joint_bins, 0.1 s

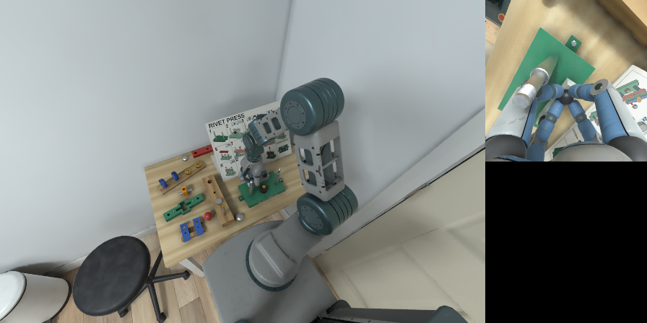R joints 81 -87 24 127 0 29 17, 395 -129 69, 0 0 -100, 98 -19 0, 19, tips 0 -19 158, 19 0 157, 0 19 157, -19 0 157. Torso joints 588. Base. Head -28 52. Camera 6 128 793, 54 -29 -79, -47 -88 0

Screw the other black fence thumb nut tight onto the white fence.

128 128 128 128 128 128 128 7 128 122 131 136 128 132 128 137 133 120 128 132 128 128 128 128 128 128
